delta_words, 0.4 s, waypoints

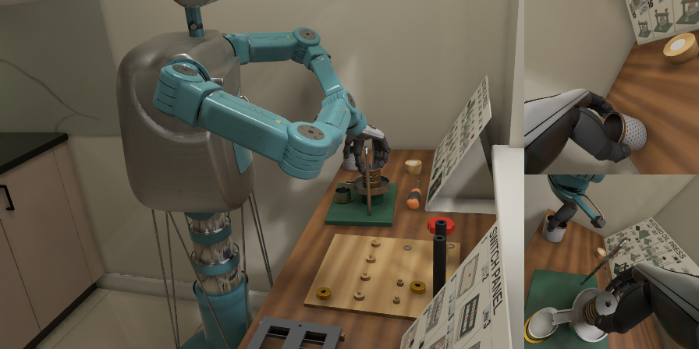R 229 554 1300, 0 100 0, 86 0 52, 44, tips 15 16 125, 24 75 126, 7 76 126. L 221 617 1585, -16 98 12, -60 0 -80, 56, tips 16 -11 124, 24 -83 126, 7 -82 125. Base. Camera 680, -5 39 92, 99 12 0

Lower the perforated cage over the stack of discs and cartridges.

R up 23 near 1 open 7t500497500i500505500m500504500 L right 0 close 16t500493499i500503500m500503500 B500500500
